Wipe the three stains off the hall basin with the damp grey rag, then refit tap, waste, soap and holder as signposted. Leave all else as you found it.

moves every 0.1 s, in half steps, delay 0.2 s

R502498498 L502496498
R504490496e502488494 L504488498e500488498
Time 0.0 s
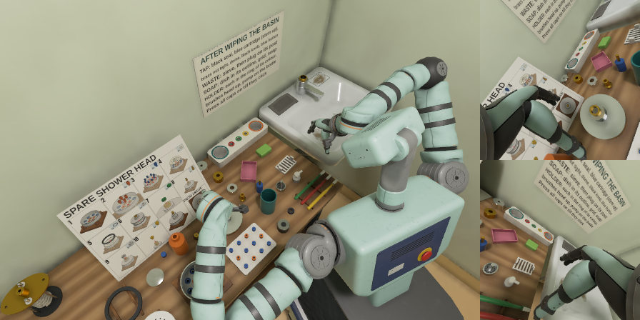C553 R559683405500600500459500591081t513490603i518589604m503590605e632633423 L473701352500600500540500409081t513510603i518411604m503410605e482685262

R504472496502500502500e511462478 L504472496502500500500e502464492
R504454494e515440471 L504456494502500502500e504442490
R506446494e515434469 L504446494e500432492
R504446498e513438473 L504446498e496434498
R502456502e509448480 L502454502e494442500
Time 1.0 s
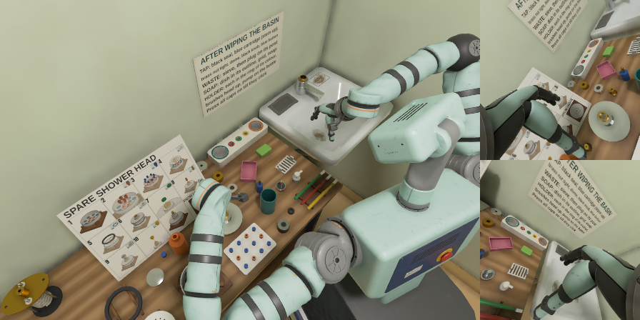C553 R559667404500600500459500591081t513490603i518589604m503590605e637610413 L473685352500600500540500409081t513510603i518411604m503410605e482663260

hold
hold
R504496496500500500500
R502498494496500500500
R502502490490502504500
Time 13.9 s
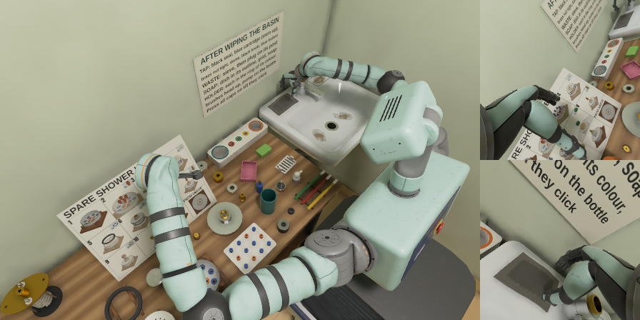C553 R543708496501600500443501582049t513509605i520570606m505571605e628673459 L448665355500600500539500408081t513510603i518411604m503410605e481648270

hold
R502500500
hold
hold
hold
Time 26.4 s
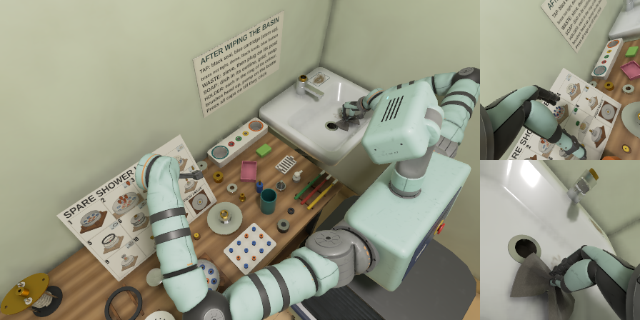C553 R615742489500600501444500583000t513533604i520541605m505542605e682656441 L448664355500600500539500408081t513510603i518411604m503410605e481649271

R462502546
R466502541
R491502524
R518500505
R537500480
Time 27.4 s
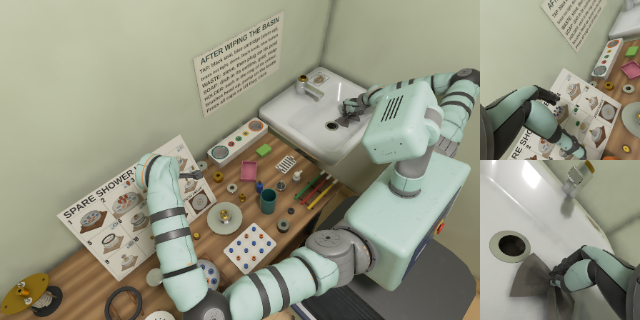C553 R617742493500600500444500583000t513533604i520541605m505542605e681656441 L448664355500600500539500408081t513510603i518411604m503410605e481649271

R474502541
R460502548
R468502543
R489502530
R514502505
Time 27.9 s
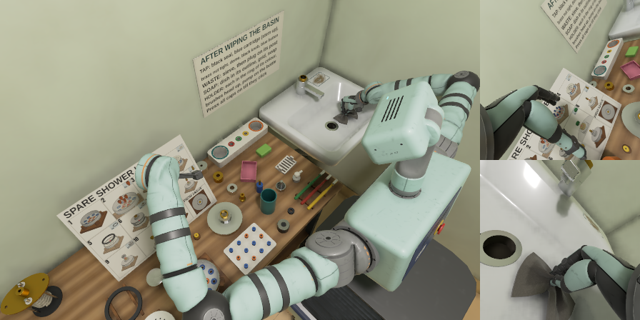C553 R613743501500600500444500583000t513533604i520541605m505542605e679664444 L448664355500600500539500408081t513510603i518411604m503410605e481649271

R533500479
R544500462
R546502456
R536502464
R521502477
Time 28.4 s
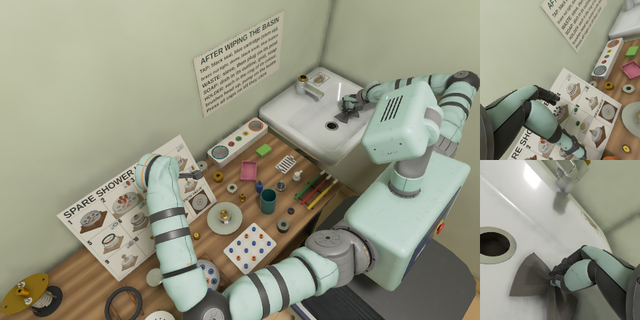C553 R619743498500600500444500583000t513533604i520541605m505542605e682656441 L448664355500600500539500408081t513510603i518411604m503410605e481649271

R511502488
hold
hold
hold
R502480502
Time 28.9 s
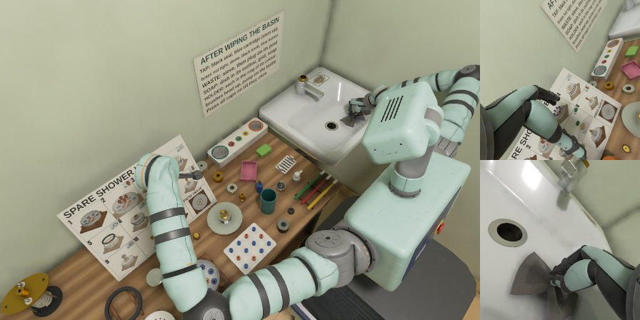C553 R623743494500600500444500583000t513533604i520541605m505542605e682653440 L448665355500600500539500408081t513510603i518411604m503410605e481649271

R500456508
R497428516
R495408524
R487400531500504500500
R476402539500506500500
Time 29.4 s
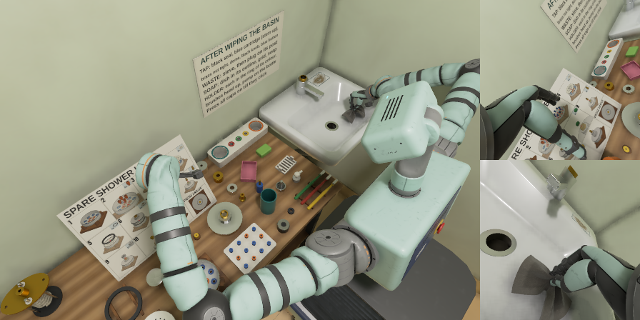C553 R622731498500600500444500583000t513533604i520541605m505542605e681646438 L448664355500600500539500408081t513510603i518411604m503410605e481649271

R460420546500510500500
R444442554500516502500
R433468561500522502500
R425488563502524500500
R417500562502524500500
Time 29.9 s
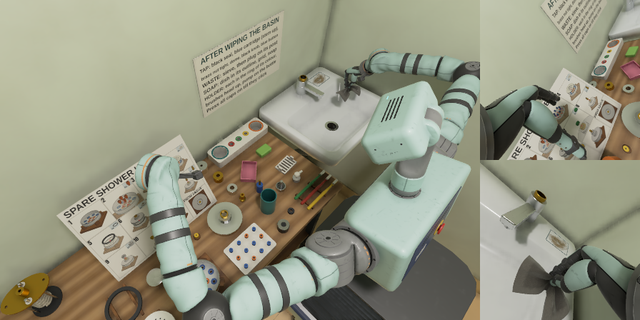C553 R610710512500600499455501589000t513533604i520541605m505543605e677658445 L448664355500600500539500408081t513510603i518411604m503410605e481649271

R415504560502524500500
R422514553502522500500
R436526543504520500500
R459536528504514498500
R479540513
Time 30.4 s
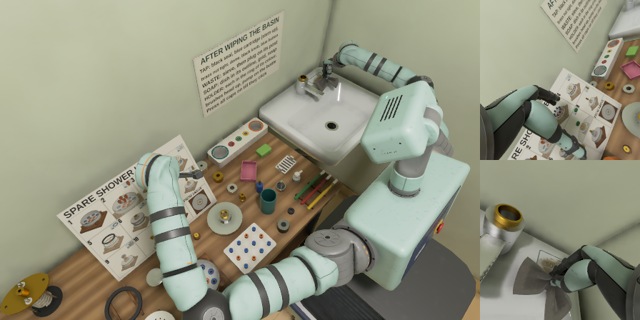C553 R589714528500600498474501596000t513533604i520541605m505543605e651677457 L448665355500600500539500408081t513510603i518411604m503410605e481649270

R494532504
R502520500502502500500
R502508498
hold
hold
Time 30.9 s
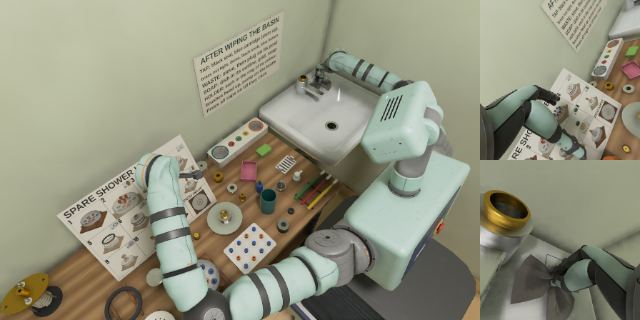C553 R586721530500600500477500597000t513533604i520541605m505543605e647680457 L448664355500600500539500408081t513510603i518411604m503410605e481648270

hold
R506500502
R519500517i490474483
R537500532
R546500542
R546500544
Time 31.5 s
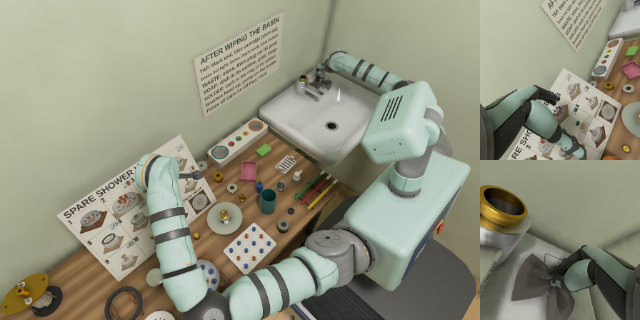C553 R588721533500600500477500597000t513533604i520540605m505543605e647680457 L448665355500600500539500408081t513510603i518411604m503410605e481649270

R527502533
R501502516
R476500489
R459500466
R456502458
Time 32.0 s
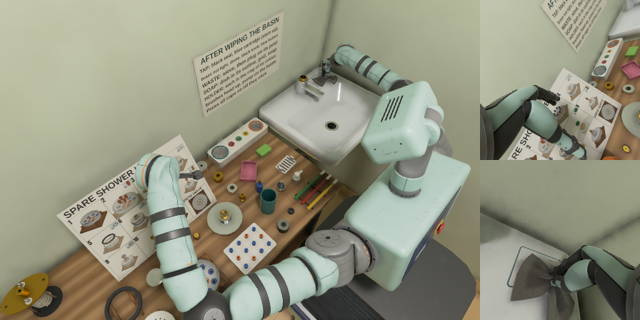C553 R594721540500600499477501597000t513533604i520540605m505542605e643680458 L448664355500600500539500408081t513510603i518411604m503410605e481649271

R460502462
R477500485
R495502512
R523502533
R544502544
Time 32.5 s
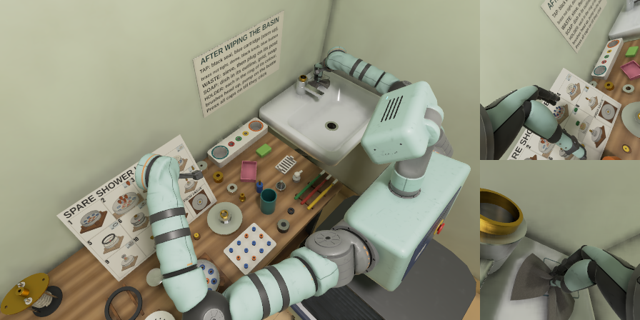C553 R585721533501600500477500597000t513533604i520540605m505542605e643681458 L448664355500600500539500408081t513510603i518411604m503410605e481649271

R544502544
R530502535
R503502514
R478502491
R461502468
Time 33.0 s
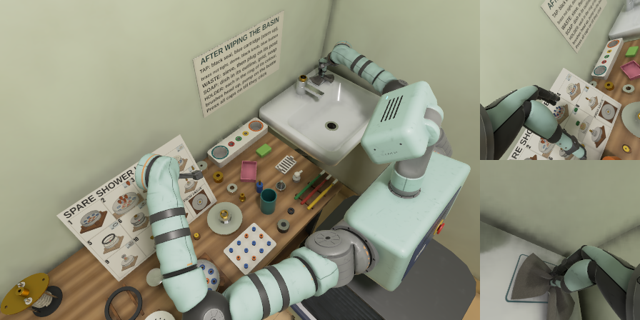C553 R592721544500600499477501597000t513533604i520540605m505542605e637680459 L448664355500600500539500408081t513510603i518411604m503410605e481649270

R452502456
R457502466
R473502485
R498502510
R523502529
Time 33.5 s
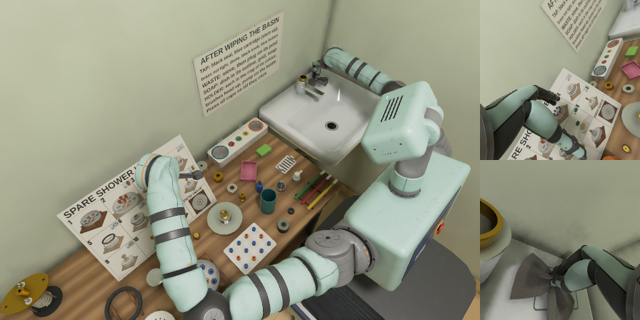C553 R582721537501600500477500597000t513533604i520540605m505542605e636681458 L448664355500600500539500408081t513510603i518411604m503410605e481649271

R540502540
R544502540
R537502530
R525502517
R512502509
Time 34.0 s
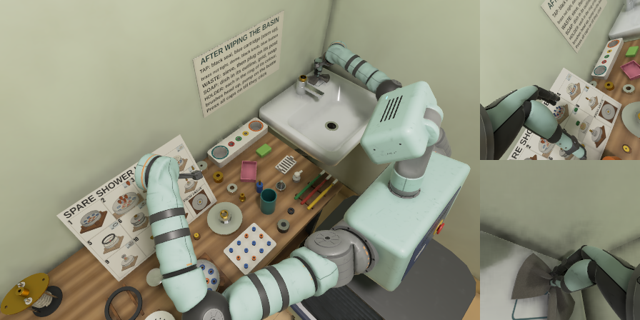C553 R588721545500600499476501597000t513533604i520540605m505542605e631679459 L448664355500600500539500408081t513510603i518411604m503410605e481649270

R506502502
hold
hold
R502478498
R502452496
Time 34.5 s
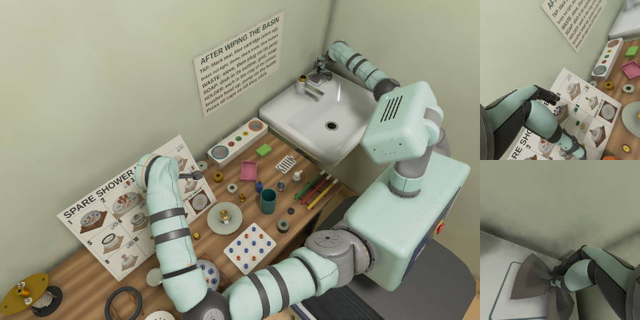C553 R590721547500600500477500597000t513533604i520540605m505542605e630679459 L448665355500600500539500408081t513510603i518411604m503410605e481649270

R496422490i490474482
R487402479500498502500
R472398463500494500500
R456406450500490500500
R443424437500488500500
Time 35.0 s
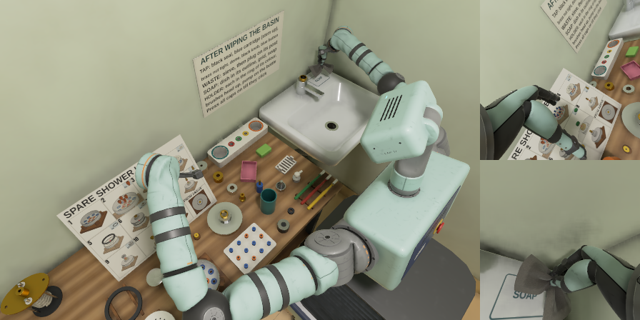C553 R587701543500600500474500597000t513533604i520540605m505542605e633672460 L448664355500600500539500408081t513510603i518411604m503410605e481648270

R433440427500486500500
R425458421500484502500e492490502
R424472417498484502500
R422482414498484500500
R420494414498484500500
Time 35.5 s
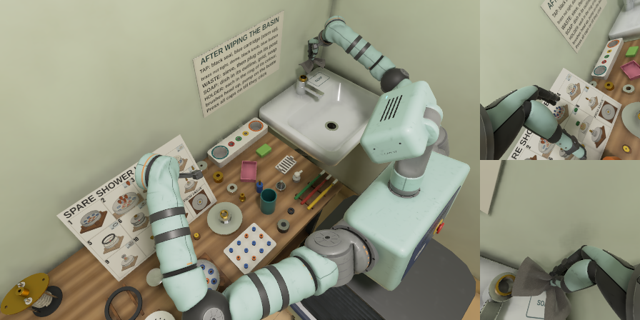C553 R568687524500600501462499592000t513533604i520540605m505542605e633668460 L448664355500600500539500408081t513510603i518411604m503410605e481649270

R422512416498484502500
R427530421498484502500
R437554431500486500500
R448576444500488500500
R464592458498492502500
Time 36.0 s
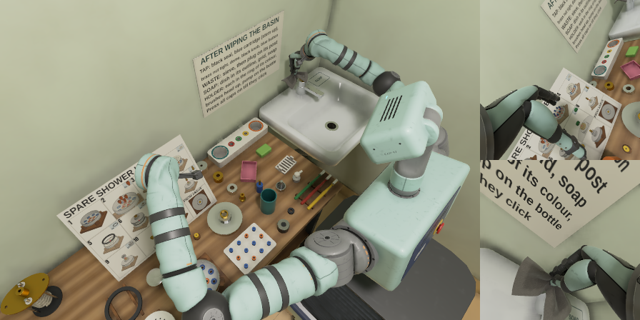C553 R549691504500600500450500587000t513533604i520540605m505542605e627671460 L448665355500600500539500408081t513510603i518411604m503410605e481649270

R479596475498494502500
R491582488
R498562494
R502540498
R502522498
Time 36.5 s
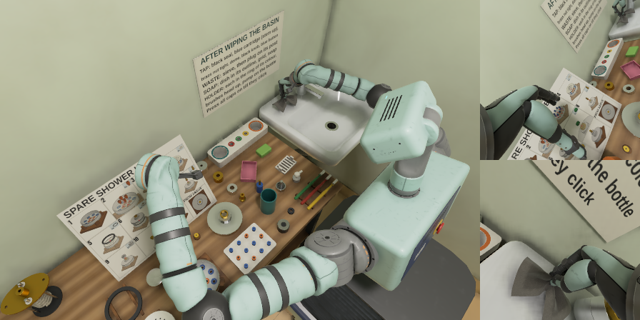C553 R541716496500600500445500584000t513533604i520540605m505542605e625685457 L448664355500600500539500408081t513510603i518411604m503410605e481648270

hold
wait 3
Rt509545464i491478486m497477483
Rt504528485i497494496m499492493
Rt501497498i501514501m500511499
Rt500485500i500519500m501518500
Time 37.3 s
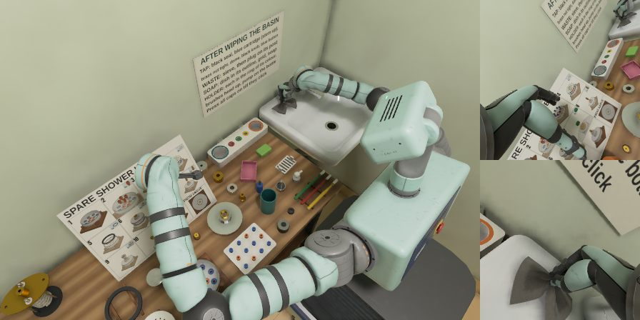C553 R541720496500600500445500584000t513533604i520540605m505542605e625687457 L448665355500600500539500408081t513510603i518411604m503410605e481648270

Rt500481501i500519499m502518501
Ri499512499
Rt500494500i499504500m500504500
Ri500499500m500499500
Rt500501500
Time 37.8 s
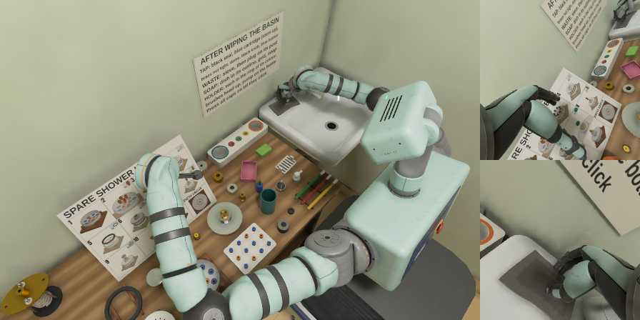C553 R541719496500600500445500584033t512517604i520562605m505562605e625687457 L448665355500600500539500408081t513510603i518411604m503410605e481649270

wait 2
Rt500501500
R502494498
R502488498
R502484500
R502484500
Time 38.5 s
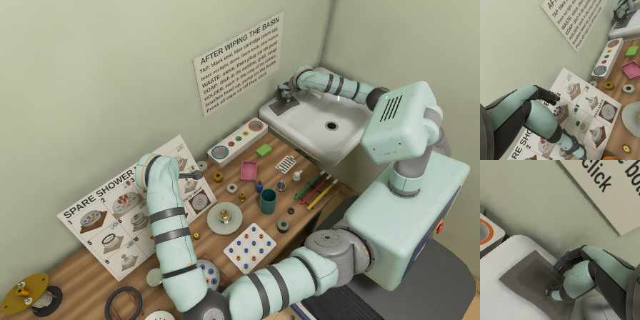C553 R541719496500600500445500584031t513518604i520561605m505561605e625687457 L448665355500600500539500408081t513510603i518411604m503410605e481649270

R504488498
hold
hold
hold
R502476498t500496500i500504500m500505500
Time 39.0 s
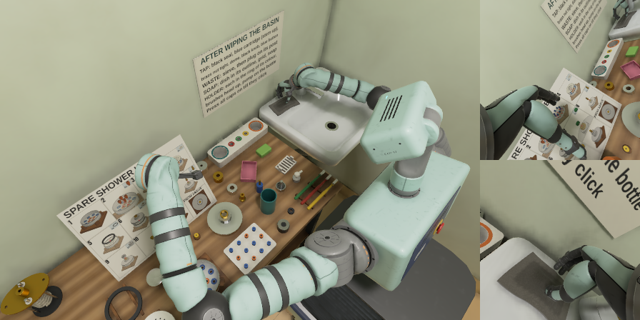C553 R541717496500600500445500584031t513518604i520561605m505561605e625686457 L448665355500600500539500408081t513510603i518411604m503410605e481649270

R500458496
R499456484t500496500
R495464468500498500500m500501500
R487476441500494500500
R482488417500492500500
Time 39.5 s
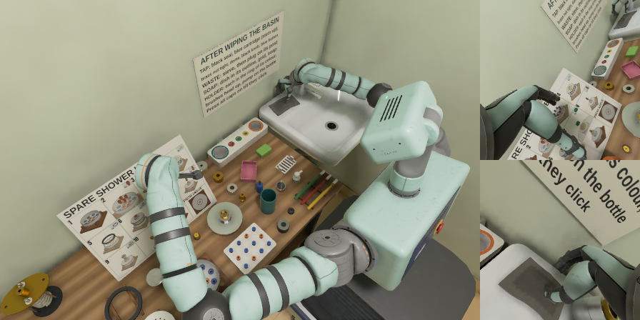C553 R540709492500600500445500583039t513514604i520565605m505565605e625682458 L448665355500600500539500408081t513510603i518411604m503410605e481648270

R478500403500492500500
R475508395500492500500
R473512391498490500500
R475514393498490500500
R476516399498490500500
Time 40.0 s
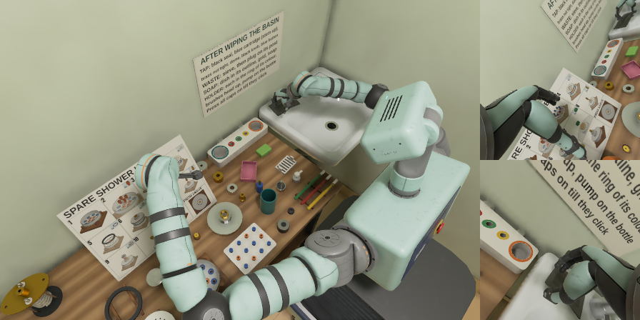C553 R533710466499600500438499579039t513514604i520565605m505565605e620684457 L448665355500600500539500408081t513510603i518411604m503410605e481649270

R478516405500490500500
R483512423500492500500
R488508445
R493504466498498500500
R497500480
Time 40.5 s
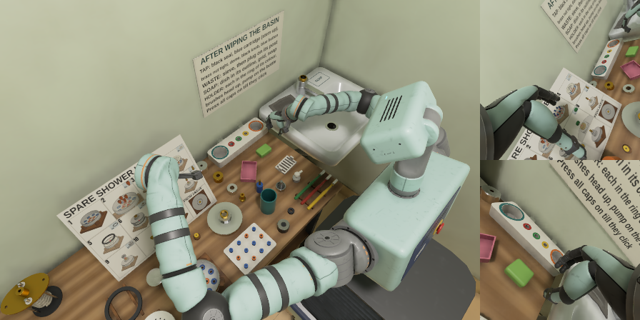C553 R527714443499600500433499574039t513514604i520565605m505565605e611687454 L448665355500600500539500408081t513510603i518411604m503410605e481649270

R500498490
R502498496500498500500
R504498500
hold
hold
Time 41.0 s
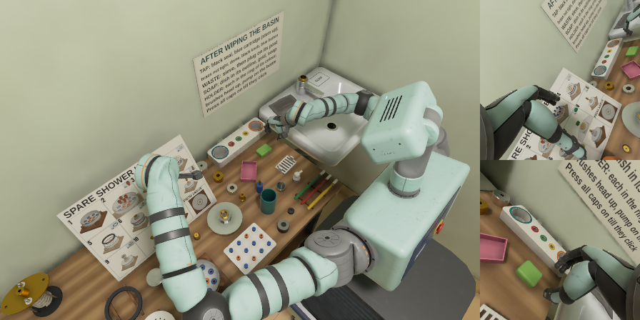C553 R526715440500600500432500573039t513514604i520565605m505565605e610687453 L448665355500600500539500408081t513510603i518411604m503410605e481649270

hold
B497497500
B487489501
B475480502
B468474503
B468474503
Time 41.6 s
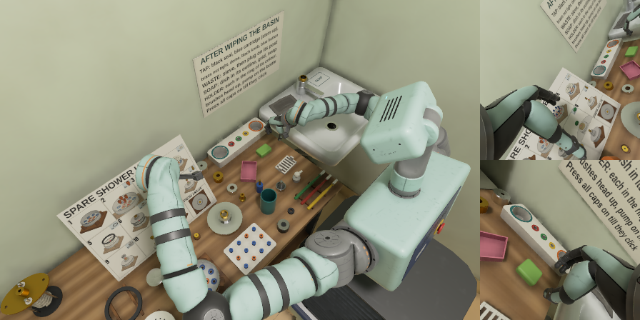C553 R529715440501600500432501573039t513514604i520565605m505565605e617687453 L451666355501600500540499408081t513510603i518411604m503410605e489648269

B476481502
B489491501
hold
hold
hold
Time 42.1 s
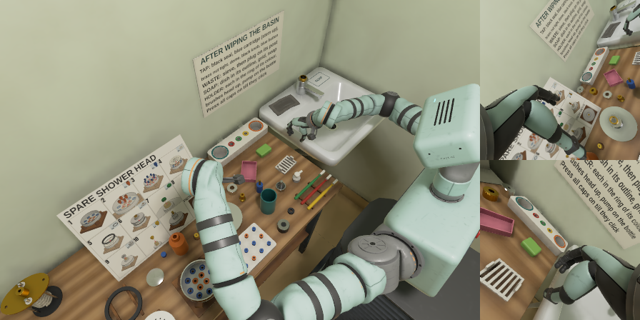C553 R548714437499600500431499572039t513514604i520565605m505565605e629687451 L471663351499600500540500408081t513510603i518411604m503410605e502649267

hold
hold
hold
hold
hold
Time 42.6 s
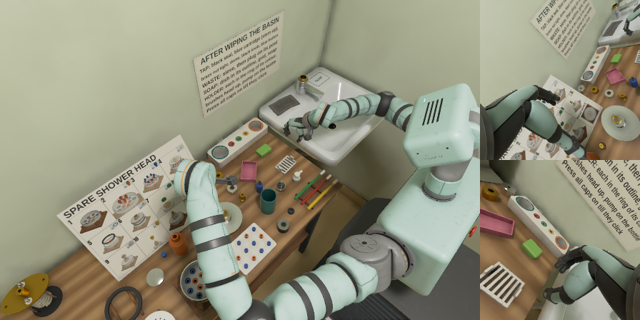C553 R546714437499600500431499572039t513514604i520565605m505565605e628687451 L468664351500600500540500409081t513510603i518411604m503410605e502648267

hold
R504482490
R503470478500498500500
R498478452500496500500
R495494424500494500500
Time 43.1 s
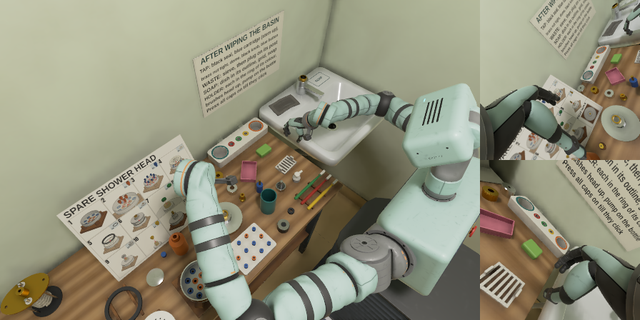C553 R545713436500600500431500572039t513514604i520565605m505565605e627685451 L467665351500600500540500408081t513510603i518411604m503410605e502648267

R492510404500492500500
R491520391500492500500
R493526388500492500500
R495530386498492500500
R495534388498492500500e438522447
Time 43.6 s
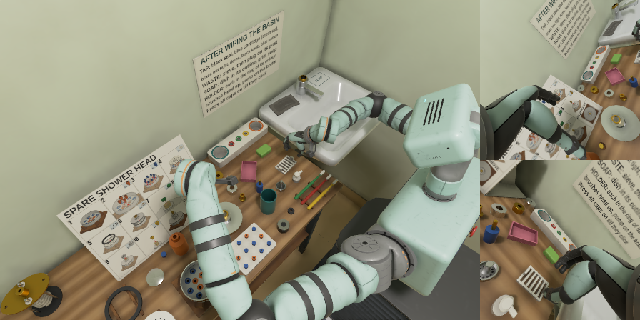C553 R542715412500600501427499568039t513514604i520565605m505565605e613685444 L467665351500600500540500408081t513510603i518411604m503410605e502649267

R493536390500492500500e441528441
R493538394500492500500
R494538402498492500500
R497536422498494500500
R498530446498494500500
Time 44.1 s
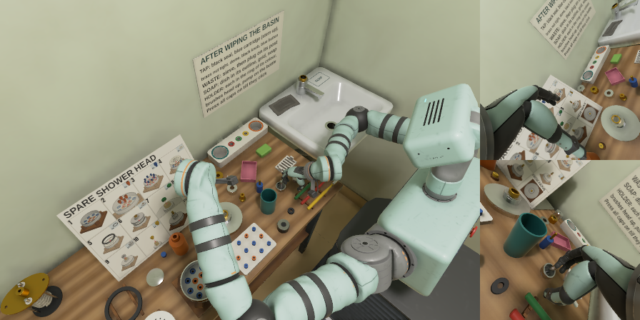C553 R540724384500600501422500563039t513514604i520565605m505565605e599689432 L467665351500600500540500408081t513510603i518411604m503410605e502649267

R501522470
R503516488
R502506496500500502500
hold
hold
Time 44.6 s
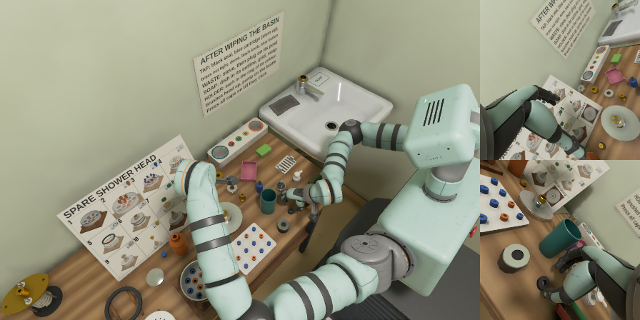C553 R539733371501600500420500560039t513514604i520565605m505565605e594694423 L467665351500600500540500408081t513510603i518411604m503410605e502649267

hold
hold
hold
R504496502
hold
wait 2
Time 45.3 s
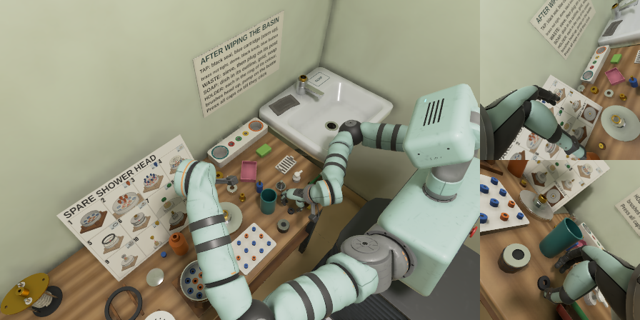C553 R539733371500600500420500560039t513514604i520565605m505565605e594694423 L467665351500600500540500408081t513510603i518411604m503410605e502649267

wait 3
R504518498
R504536496
R504532496
R504520500
R504510500
hold
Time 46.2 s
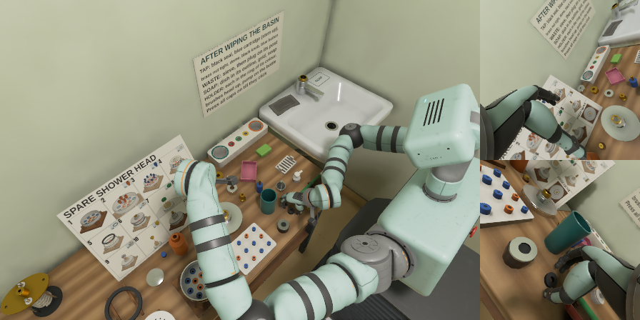C553 R539740371500600500420500560039t513514604i520565605m505565605e596698422 L467665351500600500540500408081t513510603i518411604m503410605e502649267

hold
hold
R502498500t500505500i500496500m500495500
R502496500
Ri500496500
Rt500504500i500496500m500495500
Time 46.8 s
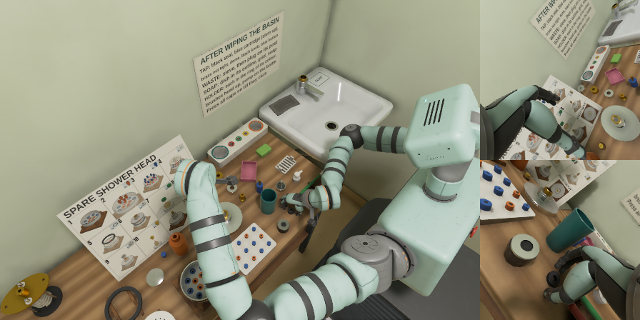C553 R539740371500600500420500560034t513516604i520562605m505562605e596698422 L467665351500600500540500408081t513510603i518411604m503410605e502649267

Rt500504500i500496500m500495500
Rt500504500i500496500m500495500
Rt500504500i500496500m500495500
Rt500504500i500496500m500495500
Rt500504500i500496500m500495500
